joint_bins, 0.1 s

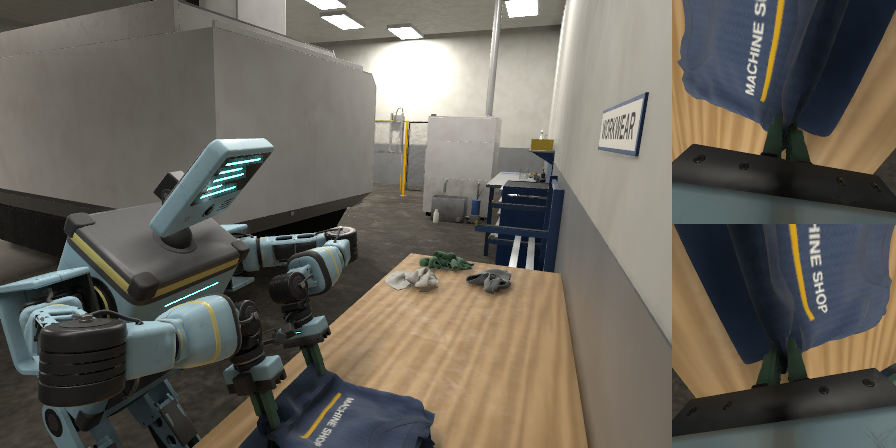R joints 135 30 -105 128 74 -79 8, 445 -93 898, 36 0 -93, 93 2 36, 10. L joints 128 34 -98 129 71 -87 8, 446 107 901, 38 1 -93, -93 -1 -38, 7. Torso joints 360. Base. Camera 865 -717 1449, -41 89 -20, 91 42 2

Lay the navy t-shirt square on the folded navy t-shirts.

126 128 127 129 128 129 129 14 126 128 127 129 127 129 129 10 128 128 128 128
